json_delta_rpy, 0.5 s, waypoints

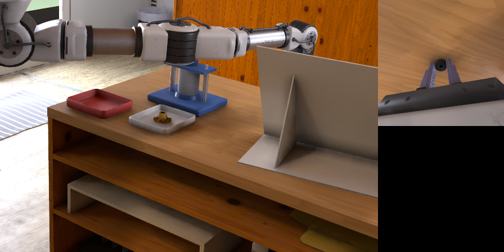R 951 -60 16, -1 1 -100, -87 50 1, 24. Base. Camera -37 -1320 608, 44 81 -38, 89 -45 7

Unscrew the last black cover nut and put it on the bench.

{"arm": {"position": {"x": 0.0, "y": 0.9, "z": -3.0}, "rotation": {"roll": -0.1, "pitch": 0.0, "yaw": 0.3}, "grip": 0.32}, "base": {"forward": 0.0, "left": -0.2, "turn_left": 0.0}}
